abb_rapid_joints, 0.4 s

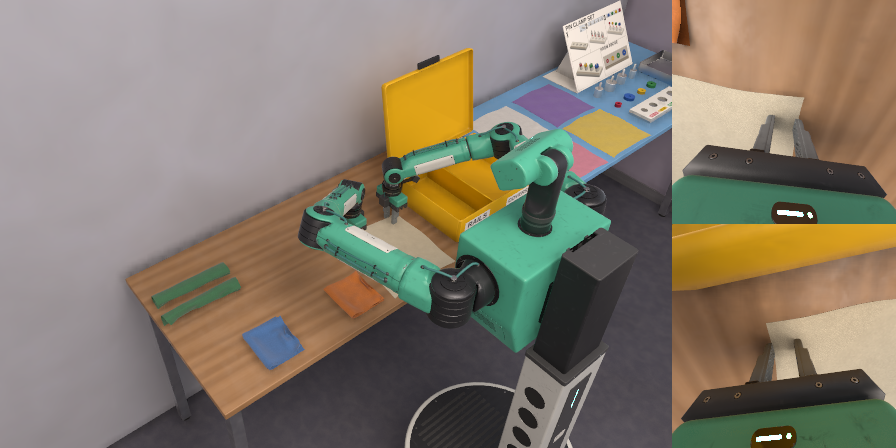R joints 85 23 -105 77 88 -72 -35, 670 -113 14, 1 0 -100, -100 0 -1, 29. L joints 91 15 -115 74 98 -66 -34, 671 66 15, 1 0 -100, 100 -1 1, 28. Torso joints 617. Base. Camera -554 1061 1519, 59 -45 -67, -62 -79 -1
T_ROB_R: MoveAbsJ [84.8,22.8,-105.0,76.7,88.4,-72.2,-34.9], vmax, fine, tool0;
T_ROB_R: g_MoveTo 29.4;
T_ROB_L: MoveAbsJ [90.7,15.5,-115.3,73.8,97.7,-65.6,-34.0], vmax, fine, tool0;
T_ROB_L: g_MoveTo 27.6;
Set_torso [617.1];
Set_base [0.0,0.0,0.0];

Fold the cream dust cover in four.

T_ROB_R: MoveAbsJ [84.4,22.7,-105.0,76.2,88.4,-72.0,-35.2], vmax, fine, tool0;
T_ROB_R: g_MoveTo 18.1;
T_ROB_L: MoveAbsJ [90.0,15.1,-115.3,72.8,97.6,-65.4,-34.5], vmax, fine, tool0;
